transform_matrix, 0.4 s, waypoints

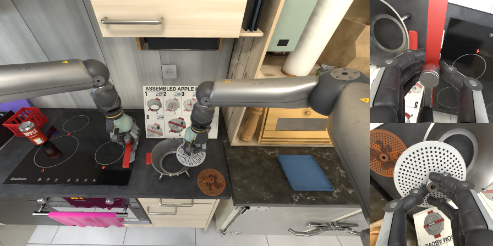R 542 -33 123, 4 12 -99, 34 93 13, 11, tips 0 -12 144, 23 5 146, 0 16 147, -23 -3 142. L 539 232 179, -5 -9 -99, -13 99 -8, 18, tips 0 19 144, 23 -16 146, 0 -17 146, -23 -17 146. Base. Camera 139 1 696, 71 0 -71, 0 -100 0
right matrix: -0.941 0.337 0.040 0.542 0.340 0.933 0.119 -0.033 0.002 0.126 -0.992 0.123; gripper: 0.011; thumb: 0.000 -0.012 0.144; index: 0.023 0.005 0.146; middle: 0.000 0.016 0.147; ring: -0.023 -0.003 0.142
left matrix: -0.990 -0.129 -0.048 0.539 -0.125 0.988 -0.089 0.232 0.059 -0.082 -0.995 0.179; gripper: 0.018; thumb: 0.000 0.019 0.144; index: 0.023 -0.016 0.146; middle: 0.000 -0.017 0.146; ring: -0.023 -0.017 0.146
base: 0.000 0.000 0.000

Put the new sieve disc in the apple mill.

right matrix: -0.940 0.337 0.044 0.550 0.340 0.933 0.121 0.048 0.000 0.129 -0.992 0.099; gripper: 0.000; thumb: 0.000 0.004 0.136; index: 0.023 -0.004 0.141; middle: 0.000 -0.004 0.139; ring: -0.023 -0.003 0.141
left matrix: -0.990 -0.129 -0.047 0.539 -0.125 0.988 -0.089 0.233 0.058 -0.082 -0.995 0.181; gripper: 0.003; thumb: 0.000 0.010 0.141; index: 0.023 -0.012 0.145; middle: 0.000 -0.011 0.144; ring: -0.023 -0.012 0.145
